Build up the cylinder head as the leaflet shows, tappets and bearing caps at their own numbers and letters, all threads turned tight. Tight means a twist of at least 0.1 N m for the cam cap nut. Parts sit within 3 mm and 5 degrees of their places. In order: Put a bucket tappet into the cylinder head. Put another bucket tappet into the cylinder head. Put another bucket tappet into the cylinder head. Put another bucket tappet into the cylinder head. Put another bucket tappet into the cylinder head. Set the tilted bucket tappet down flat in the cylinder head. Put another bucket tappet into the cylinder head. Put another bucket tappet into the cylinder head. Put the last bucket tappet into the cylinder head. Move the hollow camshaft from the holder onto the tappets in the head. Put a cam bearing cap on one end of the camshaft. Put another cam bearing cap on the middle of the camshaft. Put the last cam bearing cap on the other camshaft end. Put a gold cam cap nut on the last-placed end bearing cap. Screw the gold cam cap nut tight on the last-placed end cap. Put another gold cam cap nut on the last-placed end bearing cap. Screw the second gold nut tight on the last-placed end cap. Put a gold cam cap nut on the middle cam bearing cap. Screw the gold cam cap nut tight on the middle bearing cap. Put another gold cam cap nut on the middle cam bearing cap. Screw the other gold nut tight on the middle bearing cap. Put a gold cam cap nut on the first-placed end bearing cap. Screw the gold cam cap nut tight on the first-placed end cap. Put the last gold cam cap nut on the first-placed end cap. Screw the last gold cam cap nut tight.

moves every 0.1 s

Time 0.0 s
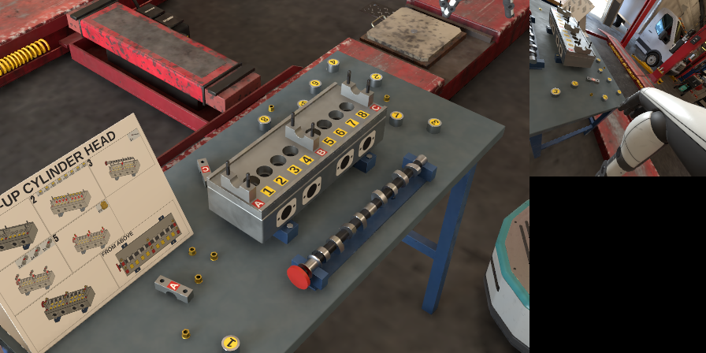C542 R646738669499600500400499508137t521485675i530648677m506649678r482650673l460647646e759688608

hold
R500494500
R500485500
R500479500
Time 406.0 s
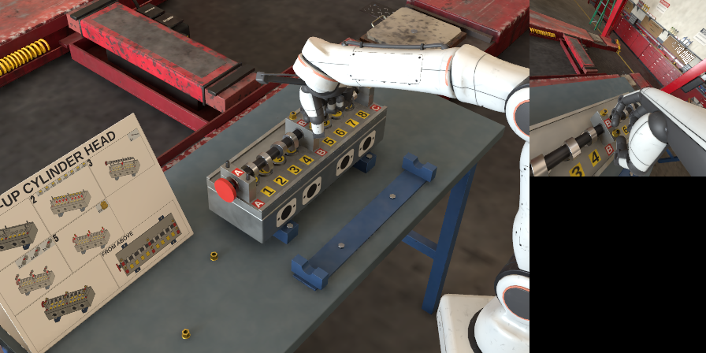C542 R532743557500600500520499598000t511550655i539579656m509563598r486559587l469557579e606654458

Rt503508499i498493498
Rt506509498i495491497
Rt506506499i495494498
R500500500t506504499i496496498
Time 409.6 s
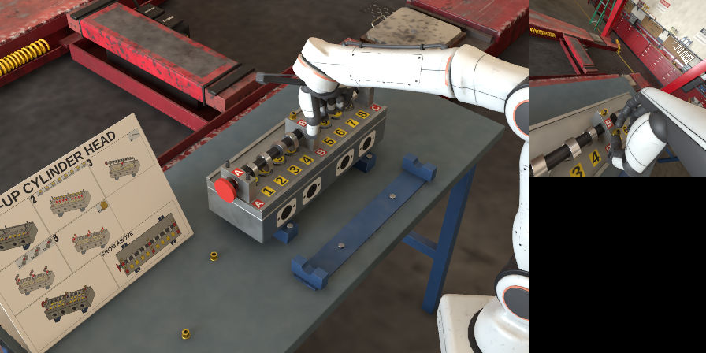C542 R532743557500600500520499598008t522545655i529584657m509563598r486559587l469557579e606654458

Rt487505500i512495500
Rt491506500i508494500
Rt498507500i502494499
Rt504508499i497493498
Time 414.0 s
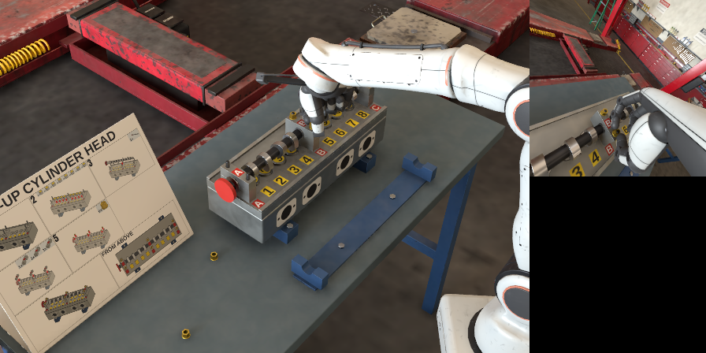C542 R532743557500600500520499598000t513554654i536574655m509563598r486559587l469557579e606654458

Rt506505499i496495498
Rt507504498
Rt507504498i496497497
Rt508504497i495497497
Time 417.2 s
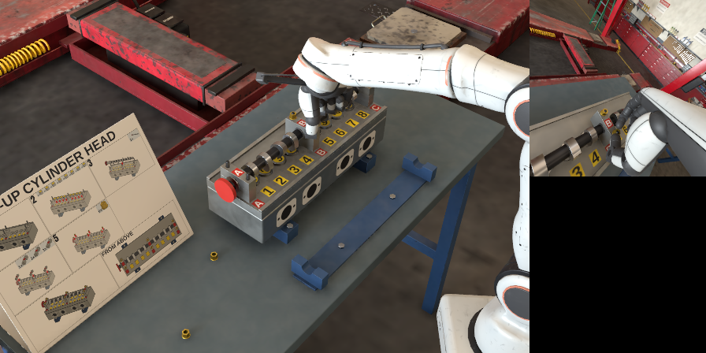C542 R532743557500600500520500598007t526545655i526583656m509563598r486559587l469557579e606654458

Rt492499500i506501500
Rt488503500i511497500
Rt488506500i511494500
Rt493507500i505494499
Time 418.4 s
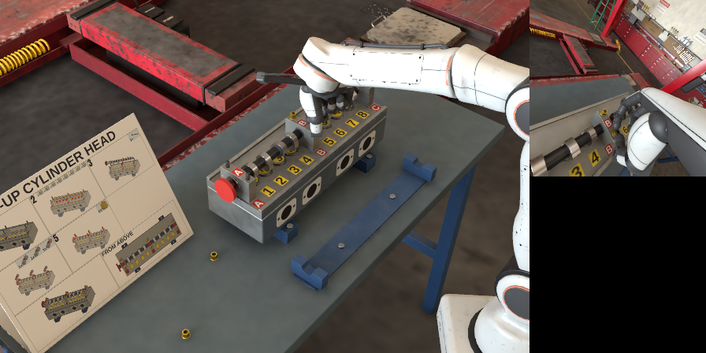C542 R532743557500600501520499598000t517551655i533576656m509563598r486559587l469557579e607654458

Rt508505497i495496497
Rt508506497i496495497
Rt507506497
Rt506506497
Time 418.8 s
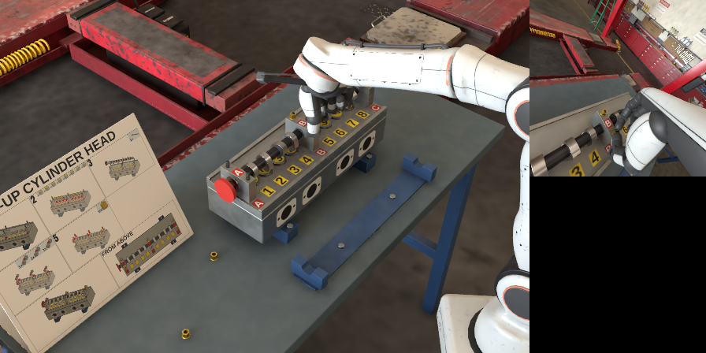C542 R532743557500600501520499598000t524550654i526578656m509563598r486559587l469557579e607654458

Rt502497500i499503500
Rt501494500i499506500
hold
Rt494497500i504503500
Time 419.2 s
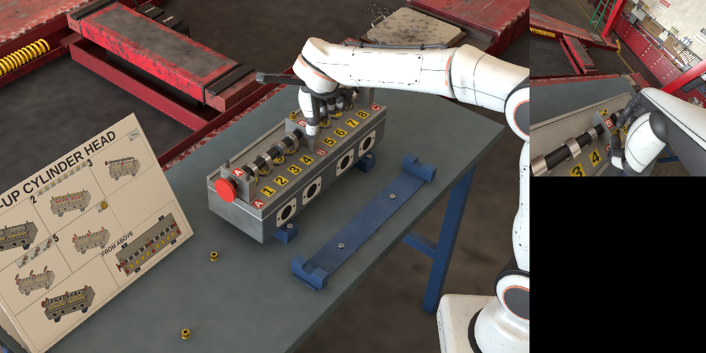C542 R532743557500600500520500598008t525544654i526584656m509563598r486559587l469557579e606654458

Rt489502500i510498500
Rt487505500i512495500
Rt491507500i508494500
Rt498507500i502494499
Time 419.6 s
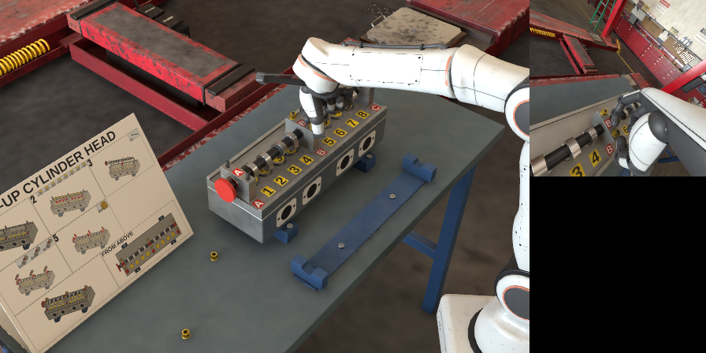C542 R532743557500600500520499598001t511549654i538579657m509563598r486559587l469557579e606654458

Rt504508499i497493498
Rt506508498i494492497
Rt507505499
R501500500i497496498
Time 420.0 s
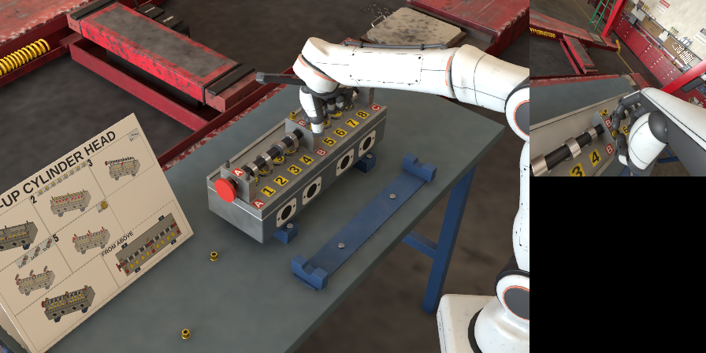C542 R532743557500600501520499598000t514553655i535575656m509563598r486559587l469557579e606654458

Rt507504498i497496497
Rt508504497i496496497
Rt508504497i495496497
Rt508505497i495496497
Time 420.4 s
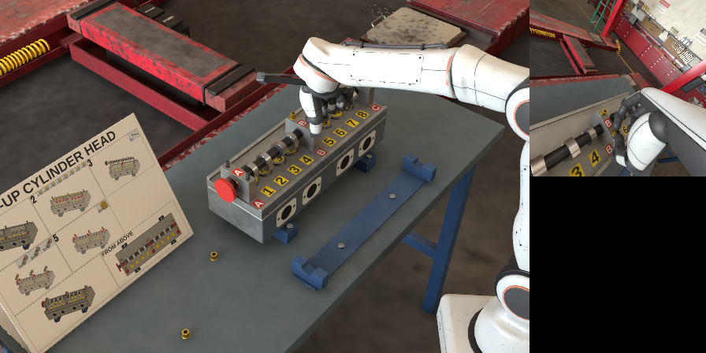C542 R532743557500600501520499598000t519551655i531577657m509563598r486559587l469557579e607654458

Rt508506497i496496497
Rt508506497i497495497
hold
Rt503498500i499502500
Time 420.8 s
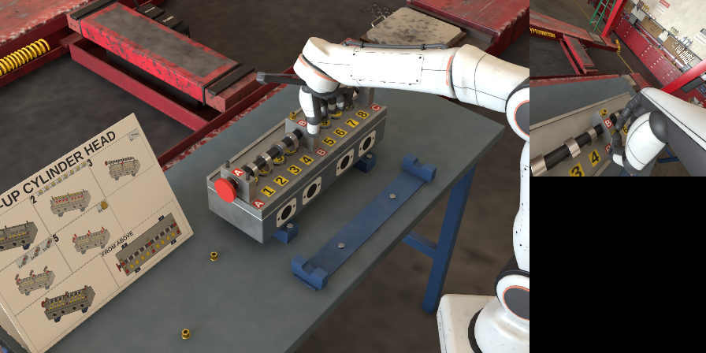C542 R532743557500600501520499598000t524550655i526578657m509563598r486559588l469557579e607653458

Rt502495500i499505500
Rt501495500i499506500
Rt497497500i502504500
Rt491500500i508500500
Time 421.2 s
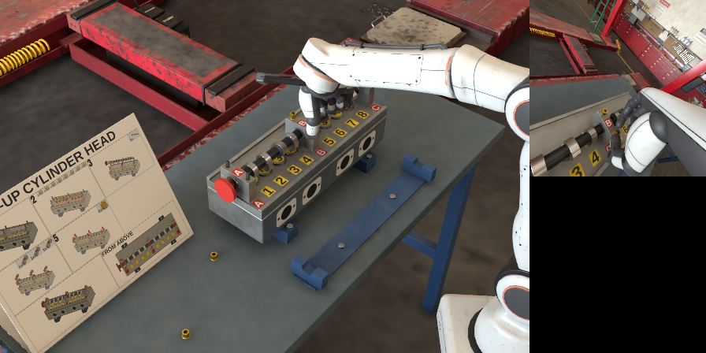C542 R532744557500600500520500598008t524545655i527584657m509563598r486559587l469557579e606654458

Rt487504500i512496500
Rt488506500i510494500
Rt495506500i504494499
Rt502507499i498493498
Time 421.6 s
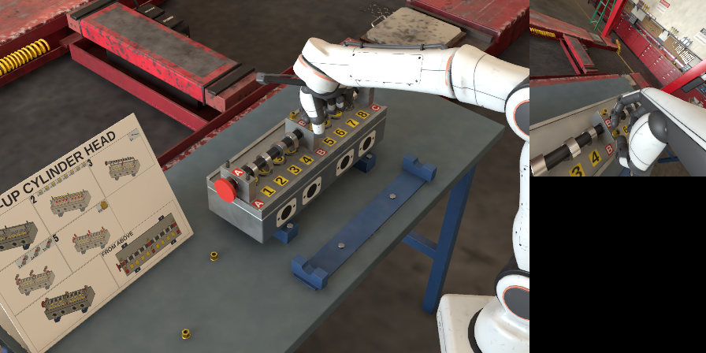C542 R532744557500600500520499598000t511551655i538577656m509563598r486559588l469557579e606654458

Rt506508498i495492497
Rt507506499i495493498
Ri497496498
Rt507504498i497496497
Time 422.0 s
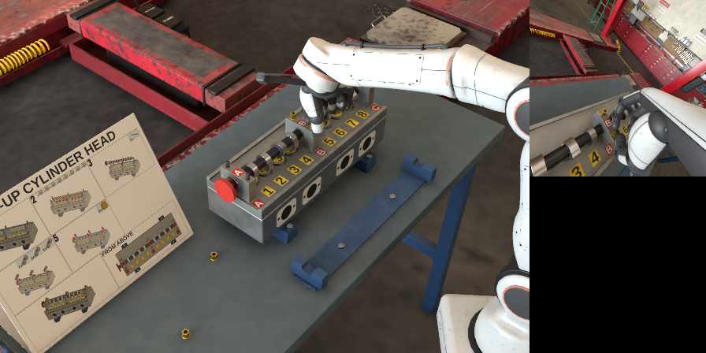C542 R532743557500600501520499598000t514553655i535574656m509563598r486559588l469557579e607653458

Ri496496497
Rt508504497i495497497
Rt509504497i495496497
Rt509505497i495496497
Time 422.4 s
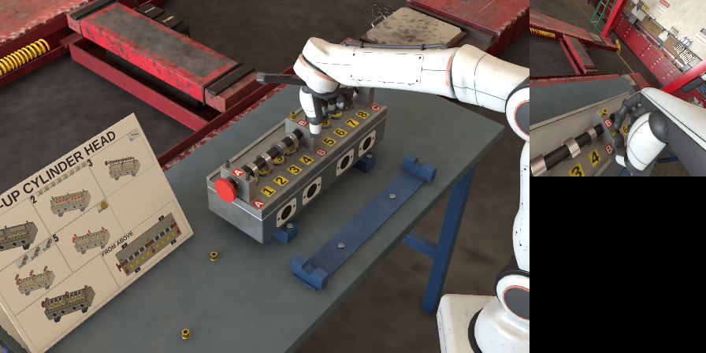C542 R532743557500600501520499598000t519551655i531577657m509563598r486559587l469557579e607654458

Rt508506497
Rt507506497i498495497
Rt503499500i498501500
Rt502496500i499504500
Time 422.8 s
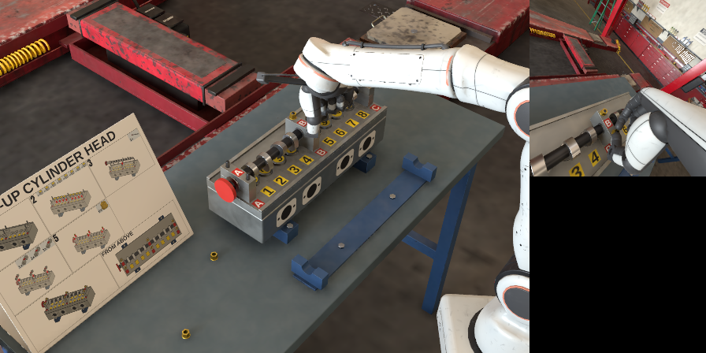C542 R532743557500600501520499598001t525549655i526579657m509563598r486559588l469557579e607653458

Rt501494500i499506499
Rt499496500i501504499
Rt493499500i505501500
Rt488503500i510497500
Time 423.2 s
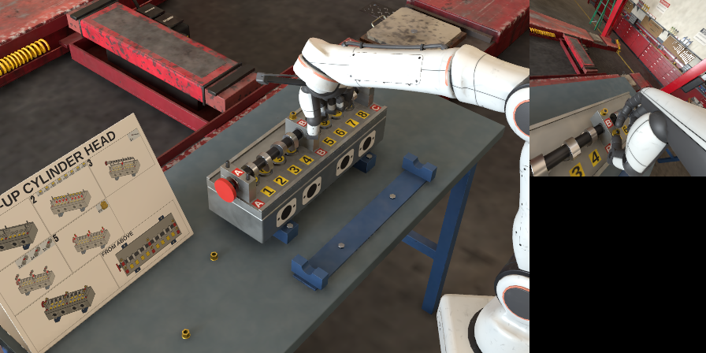C542 R532744557500600500520499598007t521545655i530583656m509563598r486559588l469557579e606654458

Rt487506500i511495500
Rt493506500i507494500
Rt499507499i501494499
Rt505508499i496492498
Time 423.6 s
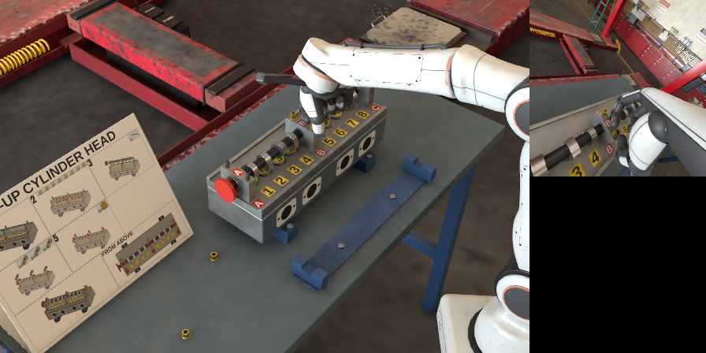C542 R532744557500600500520499598000t511552654i538577656m509563598r486559587l469557579e606654458

Rt507508498i495492497
Rt506504499i496495498
Rt506504499i496496498
Rt507503498i496496497
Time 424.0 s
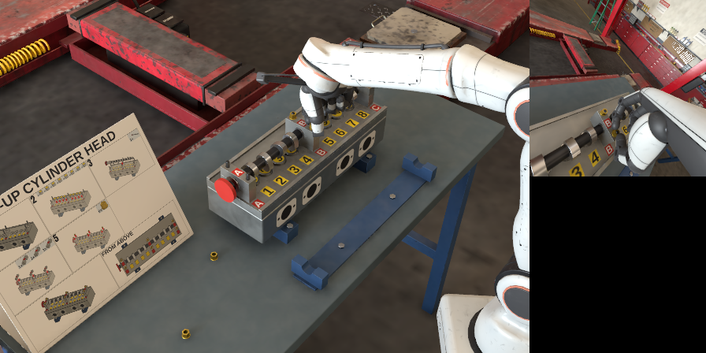C542 R532743557500600501520499598000t514553655i535575657m509563598r486559587l469557579e607654458

Rt508504498i496497497
Rt509504497i495496496
Rt509505497i495496497
Rt509505497i496495497
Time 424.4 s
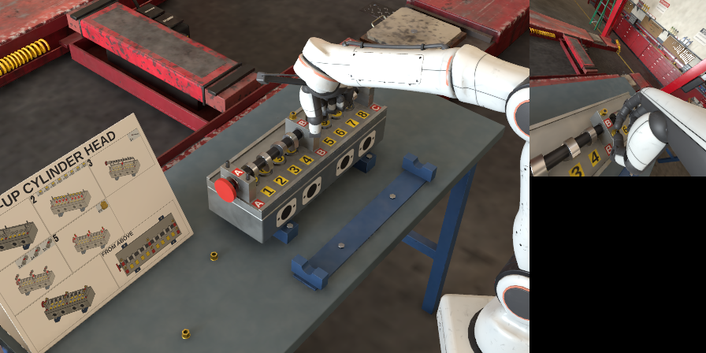C542 R532743557500600501520499598000t521550655i529578657m509563598r486559588l469557579e607654458

hold
Rt506506497
Rt502498500i499503500
Rt502495500i499506500
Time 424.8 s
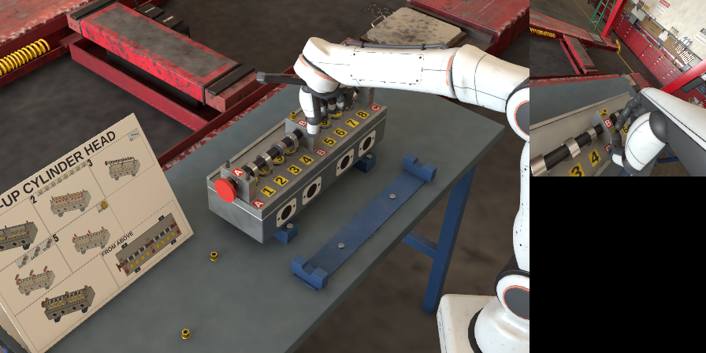C542 R532743557500600501520499598001t525549654i526580656m509563598r486559587l469557579e607653458

Rt501494500
Rt496497500i503503500
Rt489501500i508499500
Rt486505500i511495499
